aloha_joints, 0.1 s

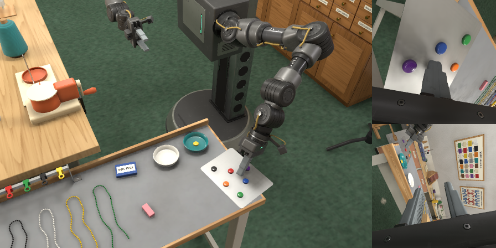R joints 105 15 -110 112 19 -4 -173, 442 177 191, -2 100 0, 0 0 100, 35. L joints 32 117 -55 98 -33 9 23, 360 767 16, 53 21 -82, 76 31 57, 0. Torso joints 496. Camera 831 1289 946, -32 -62 -72, -89 46 0
[0.560, 2.050, -0.960, 1.706, -0.577, 0.155, 0.403, 0.00, 1.828, 0.261, -1.915, 1.948, 0.336, -0.077, -3.011, 0.32, 0.496]

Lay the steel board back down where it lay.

[0.516, 2.004, -0.895, 1.670, -0.606, 0.142, 0.403, 0.00, 1.827, 0.257, -1.915, 1.942, 0.335, -0.074, -3.009, 0.32, 0.496]
